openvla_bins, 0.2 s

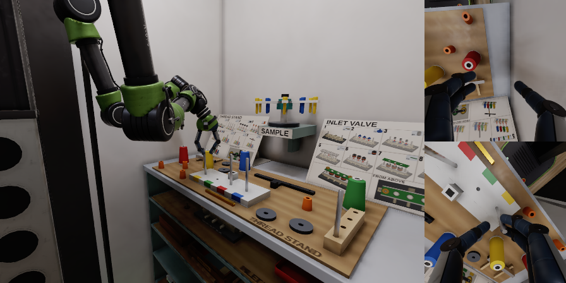R -22 39 835, -1 98 18, -100 0 -5, 17, tips 0 -18 145, 12 17 146, -12 16 147. L -200 -92 1117, 1 95 31, -49 -26 83, 66, tips 0 42 146, 12 -41 147, -12 -41 147. Base. Camera 327, -1 -98 -18

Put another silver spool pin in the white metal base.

127 127 128 128 128 128 45 128 128 128 128 129 128 128 129 128 128 128 128 128 128 128 135 128 128 128 128 128 128 128 128 128 128 128 128
